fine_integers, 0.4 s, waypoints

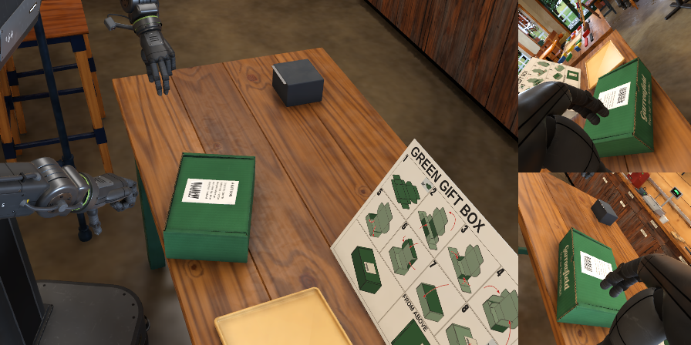R 310 -212 989, 8 15 -99, 48 86 17, 70, tips 13 -2 105, 20 81 106, 5 81 105, -8 34 56, -18 33 50. L 305 211 993, 8 -15 -98, -50 85 -18, 71, tips 12 3 105, 20 -80 106, 5 -81 106, -9 -34 55, -18 -32 50. Base. Camera 604 -988 1759, -4 76 -64, 100 7 3
31007,-21183,98927,7790,29910,2540,7034,1264,-227,10460,2005,8072,10554,524,8062,10541,-829,3360,5552,-1797,3296,5016,30487,21100,99275,-8150,29812,-2664,7057,1225,267,10469,1996,-8043,10550,539,-8059,10552,-857,-3399,5549,-1809,-3228,5012,0,0,0

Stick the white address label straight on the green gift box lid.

done
